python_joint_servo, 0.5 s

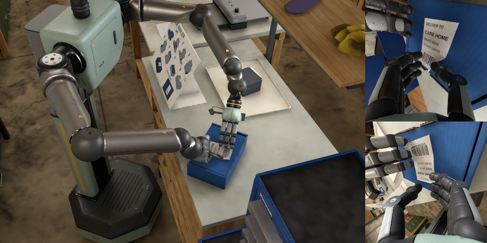R joints 87 47 -103 91 -42 24 -125, 588 -113 125, 5 66 -75, -5 -75 -66, 15, tips 0 -17 145, 23 16 147, 0 16 147, -23 16 147. L joints 87 22 -110 71 -29 26 68, 656 -43 113, 7 -70 -71, -8 71 -70, 17, tips 0 19 145, 23 -17 147, 0 -17 147, -23 -16 147. Torso joints 809. Base. Camera 828 -1004 1225, -25 65 -72, 94 35 -1
right.servo_j([1.513, 0.812, -1.791, 1.586, -0.736, 0.416, -2.187])
right.gripper.move(0.015)
right.move_thumb(0.000, -0.017, 0.145)
right.move_index(0.023, 0.016, 0.147)
right.move_middle(0.000, 0.016, 0.147)
right.move_ring(-0.023, 0.016, 0.147)
left.servo_j([1.522, 0.376, -1.919, 1.241, -0.498, 0.452, 1.193])
left.gripper.move(0.017)
left.move_thumb(0.000, 0.019, 0.145)
left.move_index(0.023, -0.017, 0.147)
left.move_middle(0.000, -0.017, 0.147)
left.move_ring(-0.023, -0.016, 0.147)
torso.move(0.809)
base.move(0.000, 0.000, 0.000)

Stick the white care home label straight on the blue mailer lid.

right.servo_j([1.484, 0.682, -1.773, 1.524, -0.720, 0.377, -2.141])
right.move_thumb(0.000, -0.018, 0.145)
left.servo_j([1.522, 0.376, -1.919, 1.242, -0.498, 0.451, 1.194])
left.move_thumb(0.000, 0.018, 0.145)
left.move_index(0.023, -0.017, 0.146)
left.move_ring(-0.023, -0.017, 0.147)
